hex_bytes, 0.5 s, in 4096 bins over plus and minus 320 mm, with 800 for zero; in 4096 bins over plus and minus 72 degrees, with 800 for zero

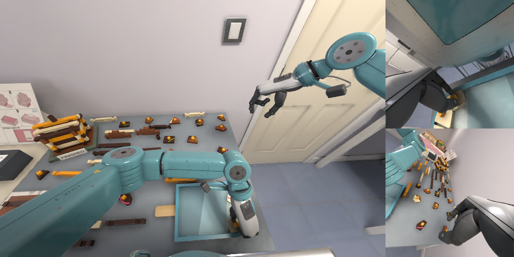R 231 280 346, 0 100 0, -88 0 47, 18, tips 15 24 125, 15 71 126, 6 43 74. L 141 510 63, 0 100 0, -43 0 90, 2, tips 15 -34 124, 16 -59 126, 6 -44 69. Base. Head -4 46. Camera 552, 0 72 69, 100 0 0

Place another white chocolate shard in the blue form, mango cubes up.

800800800800800800CF48008008008008008008008008007FE7FE7EB8067F4800F4D80182A8058007D8805800800800800800800800800
